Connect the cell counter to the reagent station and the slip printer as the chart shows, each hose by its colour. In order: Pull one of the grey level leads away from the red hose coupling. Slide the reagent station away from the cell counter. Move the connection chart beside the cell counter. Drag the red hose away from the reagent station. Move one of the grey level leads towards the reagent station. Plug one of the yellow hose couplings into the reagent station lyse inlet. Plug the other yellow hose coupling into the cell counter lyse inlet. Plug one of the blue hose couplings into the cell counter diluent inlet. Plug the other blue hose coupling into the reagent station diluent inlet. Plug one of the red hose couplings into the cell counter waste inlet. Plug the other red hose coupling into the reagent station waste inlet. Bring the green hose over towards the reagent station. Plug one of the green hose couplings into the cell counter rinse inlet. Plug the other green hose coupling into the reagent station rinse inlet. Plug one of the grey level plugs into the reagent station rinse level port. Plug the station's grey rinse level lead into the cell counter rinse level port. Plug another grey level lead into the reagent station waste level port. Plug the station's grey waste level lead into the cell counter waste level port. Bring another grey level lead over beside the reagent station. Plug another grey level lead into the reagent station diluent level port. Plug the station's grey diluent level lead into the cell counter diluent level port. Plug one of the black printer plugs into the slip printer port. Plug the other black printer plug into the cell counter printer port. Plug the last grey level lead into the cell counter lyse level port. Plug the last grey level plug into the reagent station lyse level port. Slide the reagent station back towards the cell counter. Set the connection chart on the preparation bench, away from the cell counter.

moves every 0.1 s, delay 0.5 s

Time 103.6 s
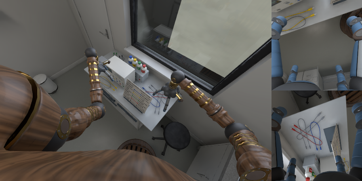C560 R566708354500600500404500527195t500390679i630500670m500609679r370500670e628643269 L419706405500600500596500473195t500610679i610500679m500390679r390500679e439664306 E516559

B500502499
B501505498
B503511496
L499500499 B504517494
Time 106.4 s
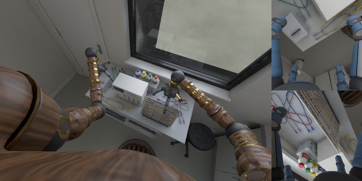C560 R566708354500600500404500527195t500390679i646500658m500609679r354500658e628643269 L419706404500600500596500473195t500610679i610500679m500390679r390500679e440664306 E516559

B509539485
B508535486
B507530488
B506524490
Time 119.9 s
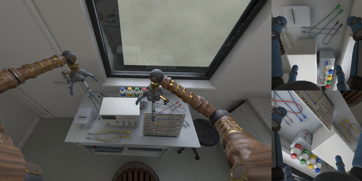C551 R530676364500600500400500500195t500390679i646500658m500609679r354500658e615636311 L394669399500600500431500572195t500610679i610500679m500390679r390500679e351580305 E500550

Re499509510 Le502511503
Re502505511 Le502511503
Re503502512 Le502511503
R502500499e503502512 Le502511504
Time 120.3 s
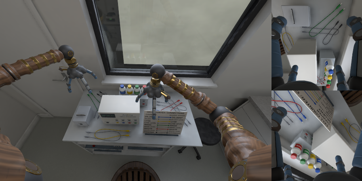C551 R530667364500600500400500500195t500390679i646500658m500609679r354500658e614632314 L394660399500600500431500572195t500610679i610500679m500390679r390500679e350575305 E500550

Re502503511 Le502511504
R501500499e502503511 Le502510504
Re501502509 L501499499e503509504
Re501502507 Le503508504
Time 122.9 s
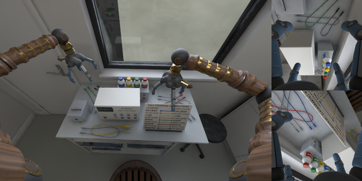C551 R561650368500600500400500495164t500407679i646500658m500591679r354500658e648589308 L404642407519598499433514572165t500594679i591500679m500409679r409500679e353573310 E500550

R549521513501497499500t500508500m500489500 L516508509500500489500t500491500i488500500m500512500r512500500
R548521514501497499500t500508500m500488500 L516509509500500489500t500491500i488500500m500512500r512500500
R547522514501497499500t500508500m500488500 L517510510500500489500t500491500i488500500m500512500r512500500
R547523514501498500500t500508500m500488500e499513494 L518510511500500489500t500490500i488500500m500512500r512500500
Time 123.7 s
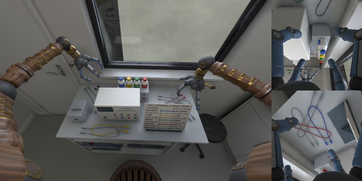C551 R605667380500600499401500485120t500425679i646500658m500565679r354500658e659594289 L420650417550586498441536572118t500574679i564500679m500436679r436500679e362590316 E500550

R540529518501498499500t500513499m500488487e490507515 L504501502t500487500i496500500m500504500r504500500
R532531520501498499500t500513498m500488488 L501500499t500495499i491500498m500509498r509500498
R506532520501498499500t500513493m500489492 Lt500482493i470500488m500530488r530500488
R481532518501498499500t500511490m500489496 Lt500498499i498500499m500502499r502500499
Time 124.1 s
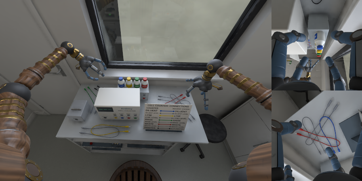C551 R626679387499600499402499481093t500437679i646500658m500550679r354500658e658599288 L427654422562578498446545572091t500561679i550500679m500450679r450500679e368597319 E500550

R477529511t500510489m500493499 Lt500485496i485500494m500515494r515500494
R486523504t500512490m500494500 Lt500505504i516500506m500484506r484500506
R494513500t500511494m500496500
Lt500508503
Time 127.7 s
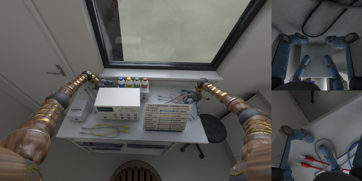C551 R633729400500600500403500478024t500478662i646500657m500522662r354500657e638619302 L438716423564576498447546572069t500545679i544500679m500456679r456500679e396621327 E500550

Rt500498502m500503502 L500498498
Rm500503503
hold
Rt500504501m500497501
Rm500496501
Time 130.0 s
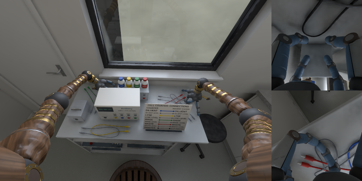C551 R633729400500600500403500478000t500492663i645500659m500509663r355500659e639619302 L438715423564576499447546572069t500545679i544500679m500456679r456500679e396621326 E500550

R499486499i492500505r508500505
R499477498i492500505r508500505
R499468497500501500500i492500505r508500505e510485500
R498461497i492500505r508500505e512480500
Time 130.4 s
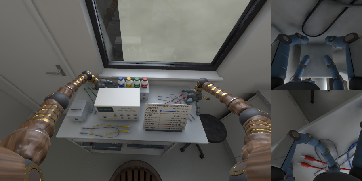C551 R633728400500600500403500478000t500493663i636500665m500509663r364500665e639619302 L438715422564577498447546572069t500545679i544500679m500456679r456500679e396621326 E500550

R497458497i492500504r508500504
R497458497i495500502r505500502
R496459496i497500501r503500501
R497458495i496500502r504500501
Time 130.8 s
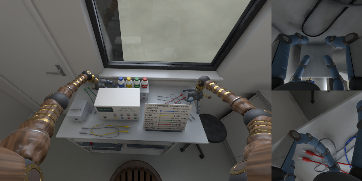C551 R633719399500600500402500478000t500493663i627500672m500509663r373500672e643615300 L438715422564576498447546572069t500545679i544500679m500456679r456500679e395621326 E500550

R497458495e508480501
R496458495i497500501r503500501e508478501
R496458494
R496459494
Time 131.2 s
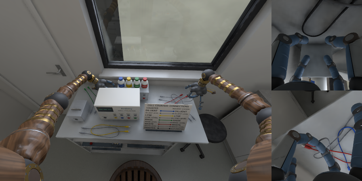C551 R632701398501600501402501478000t500493663i619500676m500509663r381500676e649607297 L438715422564576498447546572069t500545679i544500679m500456679r456500679e395621326 E500550

R496459494
R496459494e504481503
R496459494e504479503
R495459494e503481503
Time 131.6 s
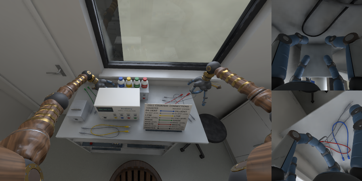C551 R630683396501600501402501478000t500493663i615500677m500509663r385500677e654598294 L438715422564576498447546572069t500545679i544500679m500456679r456500679e395621326 E500550

R495458494e502482504
R496458494e502480504
R496459494e502479503
R496459494e501479504
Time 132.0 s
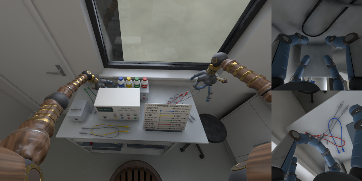C551 R629666394501600501402501479000t500493663i615500677m500509663r385500677e657590293 L438715422564576498447546572069t500545679i544500679m500456679r456500679e395621326 E500550

R496458494e500479505
R495459494e499480506
R495459494e499480505
R496459494e498482506
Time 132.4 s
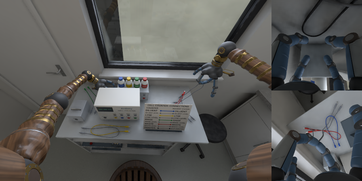C551 R627648392500600501402500479000t500493663i615500677m500509663r385500677e660581291 L438715422564577498447546572069t500545679i544500679m500456679r456500679e395621326 E500550

R496463494e498484505
R497470495e498485505
R497481497e497491505
Re497496506
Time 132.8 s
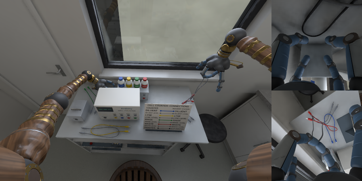C551 R626630390500600501402501478000t500493663i615500677m500509663r385500677e661572291 L438715422564576498447546572069t500545679i544500679m500456679r456500679e395621326 E500550

R499498498
hold
hold
hold
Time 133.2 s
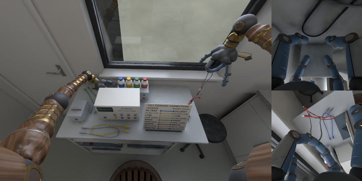C551 R625618388500600501402500479000t500493663i615500677m500509663r385500677e661566291 L438715423564576498447546572069t500545679i544500679m500456679r456500679e395621326 E500550

hold
hold
hold
hold
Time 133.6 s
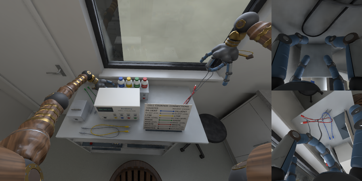C551 R625617388500600500402500478000t500493663i615500677m500509663r385500677e661565291 L438715422564577498447546572069t500545679i544500679m500456679r456500679e395621326 E500550

hold
hold
hold
hold
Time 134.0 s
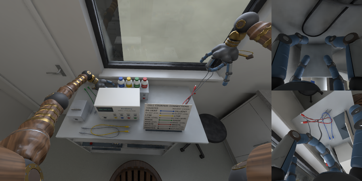C551 R625617388500600500402500478000t500493663i615500677m500509663r385500677e661565291 L438715422564577498447546572069t500545679i544500679m500456679r456500679e395621326 E500550

hold
hold
hold
hold
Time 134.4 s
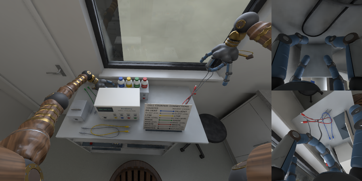C551 R625618388500600500402500478000t500493663i615500677m500509663r385500677e661565291 L438715422564577498447546572069t500545679i544500679m500456679r456500679e395621326 E500550

hold
L507499497
L514499497
L517499497500501500500
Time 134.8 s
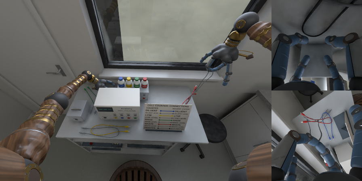C551 R625618388500600500402500478000t500493663i615500677m500509663r385500677e661565291 L438715422564577498447546572069t500545679i544500679m500456679r456500679e395621326 E500550

R499498498 L517498497
L521499497e507499504
L524499497e508500504
L530499497m497496501r496497501e512502504
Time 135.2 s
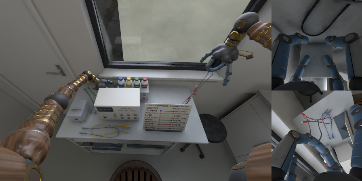C551 R625617388500600500402500478000t500493663i615500677m500509663r385500677e661565291 L441715422564577498447546572069t500545679i544500679m500456679r456500679e395622325 E500550

L537501496m495492502r492495502e515504505
L545502496m491488504r488494504e517504505
L551504496m487484505r484491505e520504505
R506502499 L557505495m483479507r479487506e522504507
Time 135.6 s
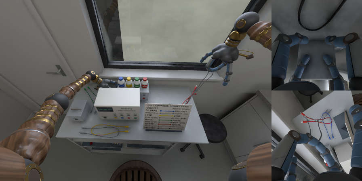C551 R625617388500600500402500478000t500493663i615500677m500509663r385500677e662565291 L448715422564577498448546572063t500545679i544500679m505462677r462505677e396622326 E500550

L563507494m478474509r474483508e522503508
L566506494m476468510r470480509e524502509
L561503494m475467508r468479508e522501508
L557501494m475466507r467478507e524500509
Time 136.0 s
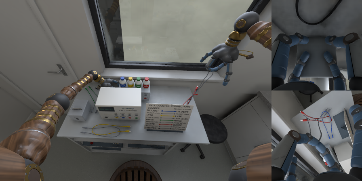C551 R626616388501600500402501478000t500493663i615500677m500509663r385500677e664565291 L456713423567574499449548572054t500545679i544500679m515471673r471514673e400623326 E500550

L552500493m476466505r468479505e523499510
L551499493m477466505r467479505e524498510
L551499494m480465505r468478505e527498511
L552499494m479465505r468478505e529498511
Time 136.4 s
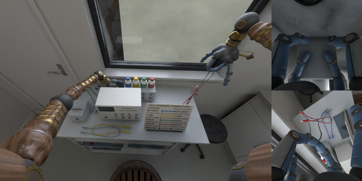C551 R626617388500600500402500478000t500493663i615500677m500509663r385500677e663565290 L470715422567574499449547572059t500545679i544500679m510466676r465511676e403625326 E500550

L553499494m478464504r467477504
L555499493m477463504r467476504
L554499493m477463504r466475504
L554499493r466475504
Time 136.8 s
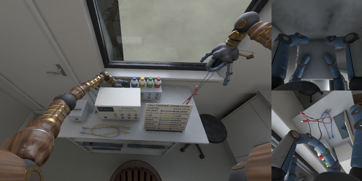C551 R626617388500600500402500478000t500493663i615500677m500509663r385500677e663565291 L480715422566575499448547571063t500545679i544500679m504462676r460507677e406625328 E500550

L552499493m479466503
L552499493r467479504e533495509
L553499492m481470502r466481503
L553499493m482472502r466482504
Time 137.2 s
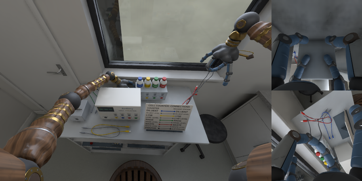C551 R626617388500600500402500478000t500493663i615500677m500509663r385500677e663565290 L494715422565576499448546571069t500545679i544500679m500456678r457501677e413625330 E500550

L551499493m484474502r467484503
L541499493m484475502
Lm485476503r466485504
L524500494m486478502r466486503
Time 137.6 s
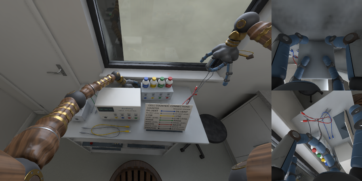C551 R626617388500600500402501478000t500493663i615500677m500509663r385500677e663565291 L506715421565576499448546572075t500545679i544500679m497450680r456496678e420625332 E500550

Lm487479503r466487504
Lm488481502r467488503
Lm489482502r467489503
Lm490483502
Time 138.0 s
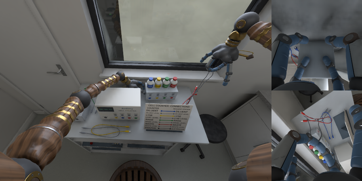C551 R626617388500600500402500478000t500493663i615500677m500509663r385500677e662565291 L513715421566575498448547572076t500545679i544500679m496449680r456496679e424625333 E500550

Lm490484502r468490503
Lm491485502r469491503
Lm492487502r470492503
Lm493488502r470493503
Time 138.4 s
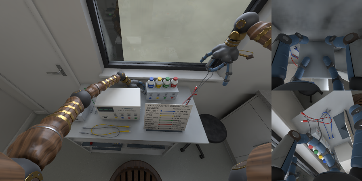C551 R625617388500600500402500478000t500493663i615500677m500509663r385500677e662565291 L514715421566575499448546572076t500545679i544500679m495450680r454496679e425625333 E500550

L514499496m494489502r471494504
Lm495490502r472494504
Lm495490502r474495504
Lm500492502r475495503
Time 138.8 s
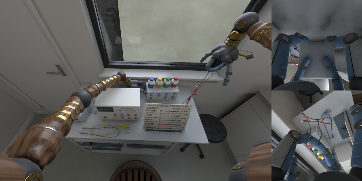C551 R625617388500600500402500478000t500493663i615500677m500509663r385500677e662565291 L515715421565576499448546572075t500545679i544500679m494450680r453496679e424625333 E500550

Lm501493502r477496503
Lm503494501r478496502
Lm500495500r480496502
Lm501496500r481496502
